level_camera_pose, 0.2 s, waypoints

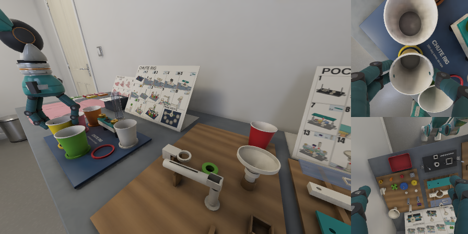R 358 -101 -207, 0 100 0, -70 0 72, 126, tips 0 -75 146, 12 74 147, -12 74 147. L -382 172 347, 1 100 0, 97 -1 24, 58, tips 0 42 146, 12 -33 147, -12 -33 147. Base. Head 46 24. Camera 269, 0 41 91, 100 0 0
R589475198500600500430500572126t500500500i500500500m500500500 L404543337501600500597499524058t500500500i500500500m500500500 B500500500 E500500

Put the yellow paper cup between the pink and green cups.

L404544337500600500597500524055t500498500i500501500m500502500
